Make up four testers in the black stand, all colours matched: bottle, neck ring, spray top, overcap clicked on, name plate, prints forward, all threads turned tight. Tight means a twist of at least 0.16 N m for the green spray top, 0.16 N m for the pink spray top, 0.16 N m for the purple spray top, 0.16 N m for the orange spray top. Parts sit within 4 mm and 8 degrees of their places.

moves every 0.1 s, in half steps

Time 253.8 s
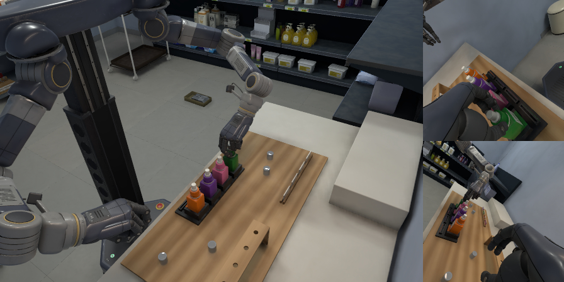C539 R450642352527594521574466558035t515522624i524572625m506572625r490540566l478540559e363622372 L508671450501600499572500569017t525468624i523434625m505439624r490458556l478459551e510613541

Lt501501500i500499500m500498500
Lt499502500i500497500m500497500
L500500503500500500500t498503500i500496500m500495500
Lt496507500i500494500m500491501r500500502l500501501
Lt493507500i500496500m501491501r500501504l501503503
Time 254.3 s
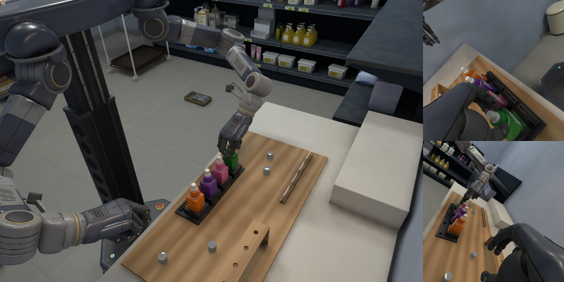C539 R450642352527594521574466558035t515522624i524572625m506572625r490540566l478540559e363622372 L508671451501600500573500569026t525473624i523429625m505434624r490459557l478459551e510613541

L499498501t492505501i500499500m501494501r500500507l500502505
Lt493503501
Lr500500504l500500502
L500484503t498500500l501500502
L500458503t499500500r500500502e508476500
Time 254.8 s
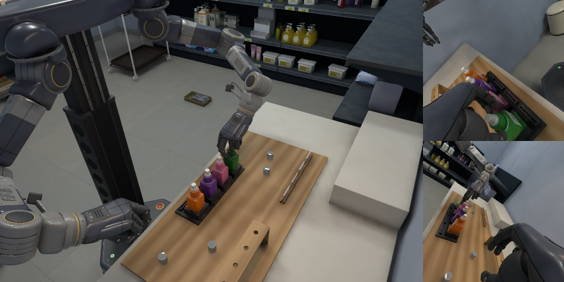C539 R450642352527594521574466558035t515522624i524572625m506572625r490540566l478540559e363622372 L508669451501600500573500569036t516479625i523428625m506428625r490460564l479461557e510613541

L507438501l500500502e513466499
L523432500t499500500l500500502e514464494
L542456497i500499500m500499501e513474485
L565500495e509492472
L578542493500502500500m500499500
